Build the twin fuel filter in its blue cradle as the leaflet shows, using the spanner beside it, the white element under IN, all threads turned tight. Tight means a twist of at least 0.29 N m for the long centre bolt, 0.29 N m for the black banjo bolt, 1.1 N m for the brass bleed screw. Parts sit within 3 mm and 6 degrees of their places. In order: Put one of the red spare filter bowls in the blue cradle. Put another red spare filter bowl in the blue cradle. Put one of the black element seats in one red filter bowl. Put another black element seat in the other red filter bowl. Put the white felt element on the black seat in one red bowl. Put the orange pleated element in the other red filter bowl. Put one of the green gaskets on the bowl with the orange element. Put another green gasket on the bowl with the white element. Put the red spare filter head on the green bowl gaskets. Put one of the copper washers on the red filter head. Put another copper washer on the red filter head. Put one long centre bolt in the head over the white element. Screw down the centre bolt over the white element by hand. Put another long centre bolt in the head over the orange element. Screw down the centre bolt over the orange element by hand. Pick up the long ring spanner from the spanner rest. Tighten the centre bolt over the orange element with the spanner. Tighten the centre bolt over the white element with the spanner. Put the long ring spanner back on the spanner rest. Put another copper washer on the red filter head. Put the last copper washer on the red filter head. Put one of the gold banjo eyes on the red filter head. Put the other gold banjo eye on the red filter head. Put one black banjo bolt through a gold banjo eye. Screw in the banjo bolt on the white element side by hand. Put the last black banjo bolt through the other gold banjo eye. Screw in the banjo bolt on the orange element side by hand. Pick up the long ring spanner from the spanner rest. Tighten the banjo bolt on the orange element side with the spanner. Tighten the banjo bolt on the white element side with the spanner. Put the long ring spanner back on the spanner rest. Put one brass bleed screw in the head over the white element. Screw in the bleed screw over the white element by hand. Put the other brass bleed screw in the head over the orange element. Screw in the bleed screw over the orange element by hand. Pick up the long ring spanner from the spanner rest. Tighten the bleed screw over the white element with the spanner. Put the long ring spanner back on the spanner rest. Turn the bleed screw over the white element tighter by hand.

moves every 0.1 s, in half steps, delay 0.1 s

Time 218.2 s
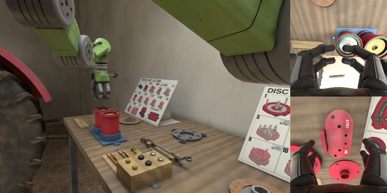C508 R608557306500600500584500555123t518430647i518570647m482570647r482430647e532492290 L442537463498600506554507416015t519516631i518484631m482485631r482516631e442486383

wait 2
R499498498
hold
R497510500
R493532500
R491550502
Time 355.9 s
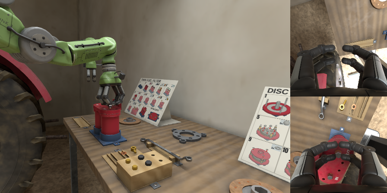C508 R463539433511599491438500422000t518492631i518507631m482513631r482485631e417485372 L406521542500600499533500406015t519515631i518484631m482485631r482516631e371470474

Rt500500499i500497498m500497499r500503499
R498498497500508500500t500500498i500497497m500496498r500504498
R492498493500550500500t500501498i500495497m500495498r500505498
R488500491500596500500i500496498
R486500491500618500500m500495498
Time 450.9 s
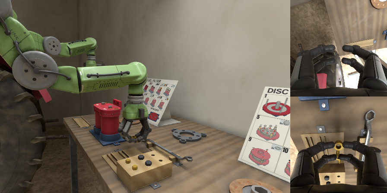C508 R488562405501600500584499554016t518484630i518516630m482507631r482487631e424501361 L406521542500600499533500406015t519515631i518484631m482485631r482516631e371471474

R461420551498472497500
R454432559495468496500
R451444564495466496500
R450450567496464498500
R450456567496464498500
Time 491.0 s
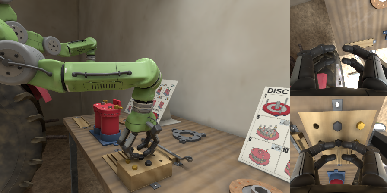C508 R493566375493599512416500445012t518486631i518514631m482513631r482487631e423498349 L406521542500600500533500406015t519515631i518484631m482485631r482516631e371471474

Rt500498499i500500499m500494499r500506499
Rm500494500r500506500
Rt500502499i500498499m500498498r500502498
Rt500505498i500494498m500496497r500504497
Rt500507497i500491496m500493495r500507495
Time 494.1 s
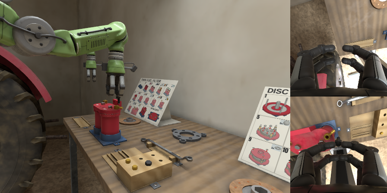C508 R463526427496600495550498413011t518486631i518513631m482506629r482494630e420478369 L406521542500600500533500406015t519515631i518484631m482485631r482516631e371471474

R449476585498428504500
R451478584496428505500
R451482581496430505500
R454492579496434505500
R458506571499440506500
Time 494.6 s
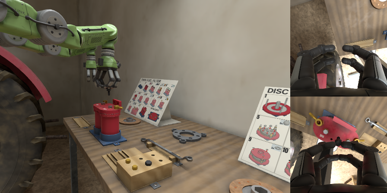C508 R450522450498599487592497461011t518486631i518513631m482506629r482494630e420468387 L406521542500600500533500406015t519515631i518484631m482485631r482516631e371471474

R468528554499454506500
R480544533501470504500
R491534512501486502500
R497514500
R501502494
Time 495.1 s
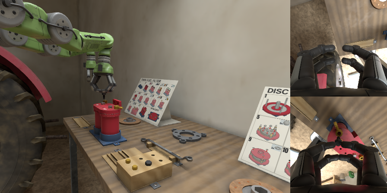C508 R445528459498599485599500485011t518486631i518513631m482506629r482494630e419468395 L406521542500600500533500406015t519515631i518484631m482485631r482516631e371471474

hold
hold
hold
hold
R502498496
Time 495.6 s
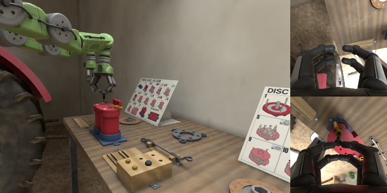C508 R445529459498599486599500485011t518486631i518513631m482506629r482494630e419468395 L406521542500600499533500406015t519515631i518484631m482485631r482516631e371471474

hold
hold
hold
hold
R500502503
R500504507503500500500
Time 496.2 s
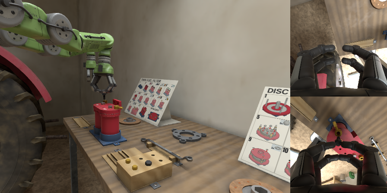C508 R446529459498599486599500485011t518486631i518513631m482506629r482494630e420468395 L406521542500600500533500406015t519515631i518484631m482485631r482516631e371471474

R502504509
R502504506
R501504502
R500506497
R500506497
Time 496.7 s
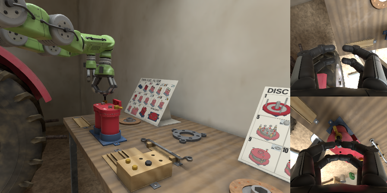C508 R446531461498599487599500485011t518486631i518513631m482506629r482494630e420469396 L406521542500600499533500406015t519515631i518484631m482485631r482516631e371471474

R500504497
hold
R498500497
hold
hold
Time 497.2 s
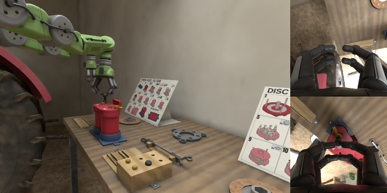C508 R446532461498599487599500485011t518486631i518513631m482506629r482494630e420469396 L406521542500600499533500406015t519515631i518484631m482485631r482516631e371471474

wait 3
R499498496
hold
hold
R499504496
R499510496
R499512496
R499508498
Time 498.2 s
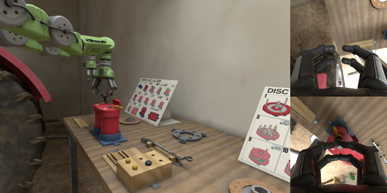C508 R446534460498599487599500485011t518486631i518513631m482506629r482494630e420470396 L406521542500600499533500406015t519515631i518484631m482485631r482516631e371471474

R499506498
R499508496
hold
hold
hold
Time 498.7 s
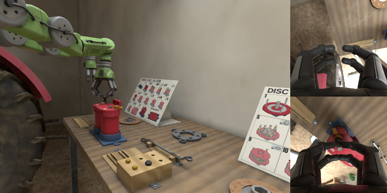C508 R446534461498599488599500485011t518486630i518514630m482506629r482494630e420470396 L405521542500600500533500406015t519515631i518484631m482485631r482516631e371471474

R499500496
R499494496
R498494494
hold
R498500494
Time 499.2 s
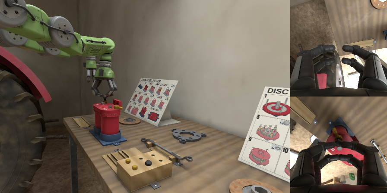C508 R446534460498599487599500485011t518486631i518513630m482506629r482494630e420470396 L406521542500600499533500406015t519515631i518484631m482485631r482516631e371471474

R499502496
R499506496
R500506497
hold
hold
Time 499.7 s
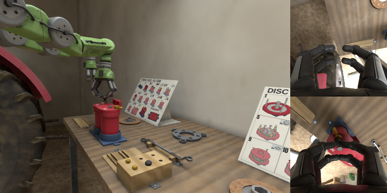C508 R446535460498599487599500485011t518486630i518513630m482506629r482494630e420471396 L406521542500600500533500406015t519515631i518484631m482485631r482516631e371471474

R492500499500548500500i500489495m500492496r500508496
R486498501498596501500t500507497i500488494m500492495r500508495
R484498505498616501500
R486500508498618501500t500507496
R490500510500618500500
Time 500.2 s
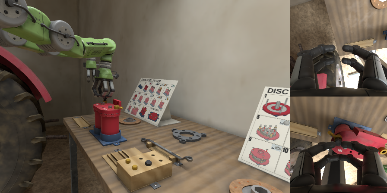C508 R443535462489599492561500421011t518486631i518513631m482506630r482494630e421475395 L406521542500600499533500406015t519515631i518484631m482485631r482516631e371471474

R493500510500618500500
R497500512500618500500
R500500513500620500500
R504500512500620500500
R507500510500618500500
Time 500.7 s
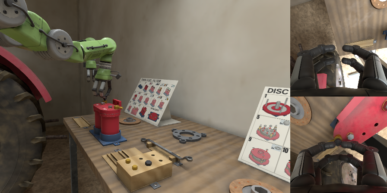C508 R442535467488599506459500409011t518486631i518513631m482506630r482494630e420482392 L406521542500600499533500406015t519515631i518484631m482485631r482516631e371471474

R510500507500618500500
R514500505500618500500
R514500502500620500500
R516500498500620500500
R515500494500618500500
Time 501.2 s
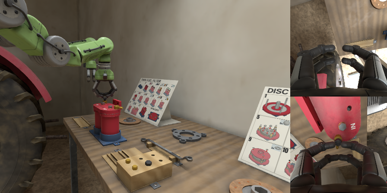C508 R446535469499599514400500493011t518486631i518513631m482506630r482494630e419487390 L406521542500600499533500406015t519515631i518484631m482485631r482516631e371471474

R516500491500618500500
R513500488500618500500
R514500485500618500500
R511500482500618500500
R507500480500620500500
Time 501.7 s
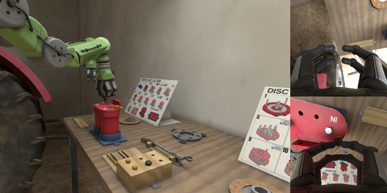C508 R450535467511599508446499584011t518486631i518513631m482506630r482494630e417488391 L406521542500600499533500406015t519515631i518484631m482485631r482516631e371471474

R504500479499620498500
R500500477499618498500
R496500478500618500500
R496500481500610500500t500505497i500491495m500494496r500507496
R495500486500570500500t500502499i500497498m500498499r500502499
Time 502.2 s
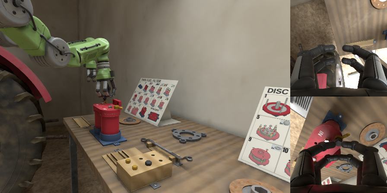C508 R451535463512599494547499588011t518486631i518513631m482506630r482494630e418487394 L406521542500600500533500406015t519515631i518484631m482485631r482516631e371471474

R497500492500526500500t500499500i500501500m500501500r500499500
Rt500498500
Rt500497500i500502500m500502500r500498500
R500498497500500500500t500497500i500503500m500502500r500498500
Rt500496500i500506500m500506500r500493500
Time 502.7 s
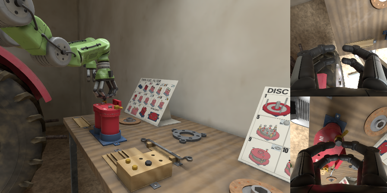C508 R450535462511599492557500582015t518484631i518515631m482508630r482492630e418486394 L406521542500600500533500406015t519515631i518484631m482485631r482516631e371471474

Rt500499500i500504500m500508500r500492500
Ri500501500
Ri500498500m500505501r500496501
Rr500498501
hold
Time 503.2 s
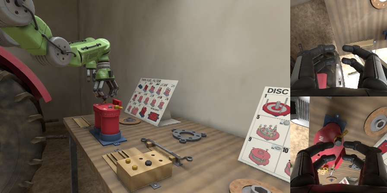C508 R450535462511599492557500582018t518483631i518517631m482517631r482484631e418486395 L406521542500600499533500406015t519515631i518484631m482485631r482516631e371471474

Rr500499500
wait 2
R501500502500452500500
R504500509500402500500
R502498513500382500500
R498496514500380500500
R495498514502380499500
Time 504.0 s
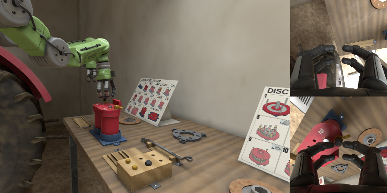C508 R451535465514599500495500600018t518483631i518517631m482517631r482483631e417488392 L406521542500600499533500406015t519515631i518484631m482485631r482516631e371471474

R493500510502380499500
R490498510500382500500
R486498508500380500500
R484498505501380502500
R483500500500380500500
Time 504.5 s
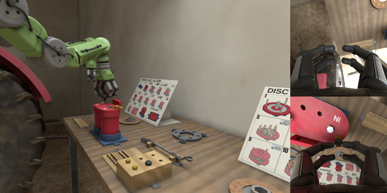C508 R448535469506599513409500541018t518483631i518517631m482517631r482483631e418488389 L406521542500600499533500406015t519515631i518484631m482485631r482516631e371471474

R483496498500380500500
R482498493500380500500
R486498491501382502500
R488498487501380502500
R490498483500380500500
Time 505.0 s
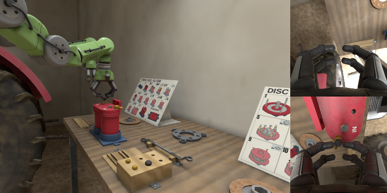C508 R444535468491599511421500438018t518483631i518517631m482517631r482483631e420485391 L406521542500600500533500406015t519515631i518484631m482485631r482516631e371471474

R491498482502380499500
R494498482502380499500
R497498482500380500500
R501498482500380500500
R506498481500380500500
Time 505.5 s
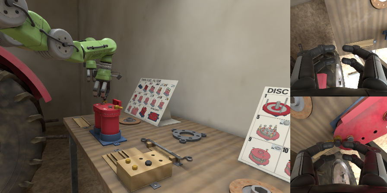C508 R442535464487599498519500402018t518483631i518517631m482517631r482483631e421478394 L406521542500600500533500406015t519515631i518484631m482485631r482516631e371471474

R508498481500380500500
R511498484500380500500
R513498488500380500500
R514498492500388500500t500503500i500497500m500497500r500503500e495470506 Le502502503
R508498494500428500500t500505500i500495500m500495500r500505500
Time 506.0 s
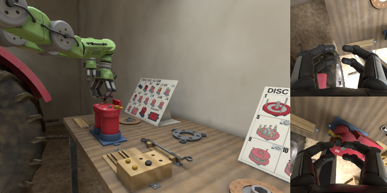C508 R445535460496599487596500471018t518483631i518517631m482517631r482483631e420471396 L406521542500600499533500406015t519515631i518484631m482485631r482516631e371471474

R502498496t500505500i500495500m500495500
Rt500504500i500495500m500495500r500505500
Rt500499500i500500499m500495500r500505500
Ri500500499m500495500r500505500
R500500497500500500500m500495500r500505500
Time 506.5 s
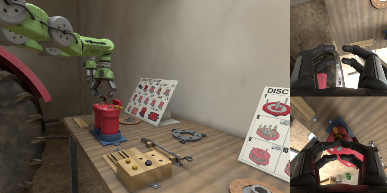C508 R446535460499599486600500492012t518486631i518514631m482509631r482491631e420470396 L406521542500600499533500406015t519515631i518484631m482485631r482516631e371471474

Rt500501500i500499500m500497500r500503500
Rt500503498i500495498m500497497r500503497
Rt500504498i500494498m500496497r500504497
Rt500505498i500493497m500495497r500505497
hold
Rt500506497i500492496m500494497r500505497
Ri500491495r500506496
Rt500507497i500490495m500493496r500507496
hold
Rt500508496i500488494m500492495r500508495
hold
R499500496500508500500
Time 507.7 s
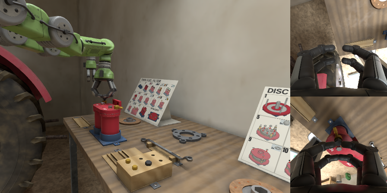C508 R446535460499599486600500492011t518486631i518513631m482506629r482494629e420470396 L406521542500600499533500406015t519515631i518484631m482485631r482516631e371471474

R493500498500548500500
R488500501500594500500
R486500505500616500500
R488500507500620500500
R490500510500620500500
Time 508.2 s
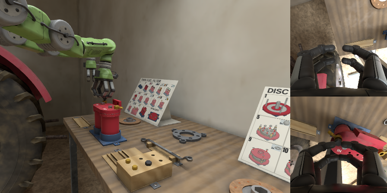C508 R443535462490599491566500425011t518486631i518513631m482506629r482494629e421474395 L405521542500600500533500406015t519515631i518484631m482485631r482516631e371471474

R493502510500622500500
R497502512500622500500
R500502513500622500500
R504500512500620500500
R508500511500620500500
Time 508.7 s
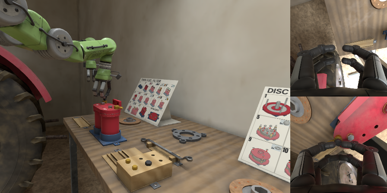C508 R442535466488599505464500407011t518486631i518513631m482506629r482494629e420482392 L405521542500600499533500406015t519515631i518484631m482485631r482516631e371471474

R512502509501622502500
R512502506501622502500
R514502502500620500500
R517502500500620500500
R516502495500622500500
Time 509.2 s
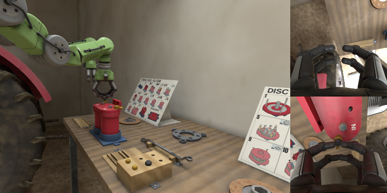C508 R446535469499599514401500489011t518486631i518513631m482506629r482494629e419486389 L406521542500600499533500406015t519515631i518484631m482485631r482516631e371471474

R516502491500622500500
R514502489500620500500
R514502485500620500500
R510502483500620500500i500487492m500492495
R507502480500620500500
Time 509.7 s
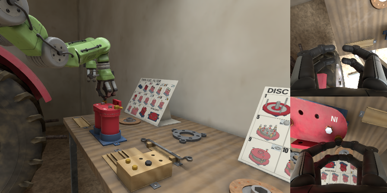C508 R450535467512599508445500583011t518487631i518513631m482506629r482494629e417487390 L406521542500600500533500406015t519515631i518484631m482485631r482516631e371471474

R504502479500620500500
R502502479500620500500
R497500480500620500500
R494500482500612500500t500505497i500490494m500494496r500506497
R495500486498572501500t500502499i500496498m500498499r500502499
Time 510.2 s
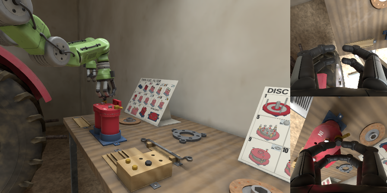C508 R451535463512599494547499588011t518487631i518513631m482506629r482494629e418486394 L406521542500600500533500406015t519515631i518484631m482485631r482516631e371471474

Rt500499500i500501500m500501500r500499500
Rt500498500m500501500
Rt500497500i500503500m500502500r500498500
Rt500497500i500503500m500502499r500498499
Rt500496500i500506500m500506500r500493500
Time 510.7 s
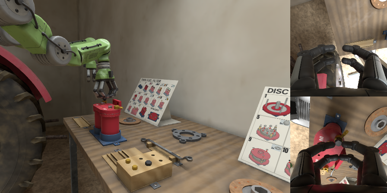C508 R450535462511599492557500582016t518484631i518516631m482508630r482492629e418486394 L406521542500600500533500406015t519515631i518484631m482485631r482516631e371471474

Rt500499500i500503500m500508501r500492501
Ri500500499
Ri500498500m500505501r500496501
hold
Ri500499500
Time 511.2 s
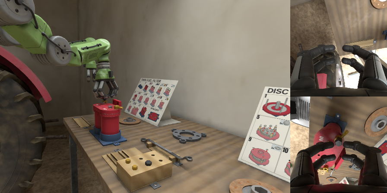C508 R450535462511599492557500582018t518483631i518517631m482517631r482484630e418485395 L406521542500600499533500406015t519515631i518484631m482485631r482516631e371471474

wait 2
R502500503502452499500
R504500509502404499500
R502498513500382500500
R500496513500380500500
R495498514502380499500
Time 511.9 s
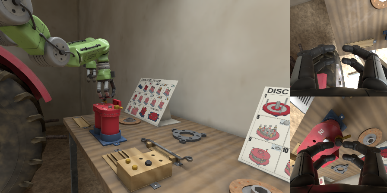C508 R451535465514599501494500600018t518483631i518517631m482517631r482484630e417487392 L406521542500600499533500406015t519515631i518484631m482485631r482516631e371471474

R491500512502380499500
R490498510500380500500
R488498507500380500500
R485498504500382500500
R483498500500382500500
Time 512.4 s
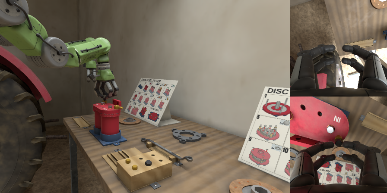C508 R448535469506599513409500541018t518483631i518517631m482517631r482484630e418487389 L406521542500600499533500406015t519515631i518484631m482485631r482516631e371471474

R483498498501380502500
R482498493501380502500
R484498492500380500500
R486498488502380499500
R489498486501380502500
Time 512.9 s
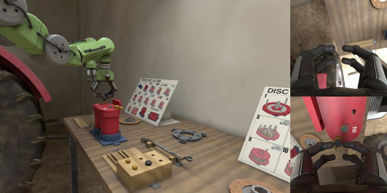C508 R443535468491599510429500430018t518483631i518517631m482517631r482484630e420484391 L406521542500600500533500406015t519515631i518484631m482485631r482516631e371471474

R491498482500380500500
R496498481500380500500
R497498480500380500500
R501498482500380500500
R504498482500380500500
